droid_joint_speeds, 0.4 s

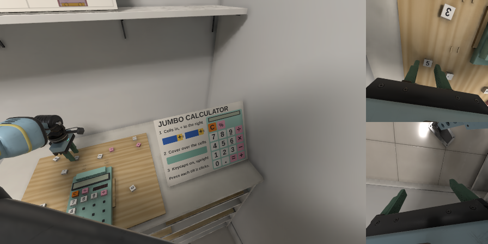R joints -3 28 -50 53 -163 22 -102, 40 -338 445, 1 0 -100, 62 79 0, 110. L joints 64 65 -69 54 -94 70 -79, 431 636 841, 0 0 -100, -92 -40 0, 38. Torso joints 504. Base. Head 12 41. Camera 113 18 1438, 74 16 -66, 21 -98 0

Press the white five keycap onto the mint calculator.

[0.00, 0.00, 0.00, 0.00, 0.00, 0.00, 0.00, 0.00, 0.00, -0.04, -0.10, -0.06, 0.05, -0.09, -0.02, 0.65, 0.000, 0.000, 0.000, 0.000, 0.00, 0.00]
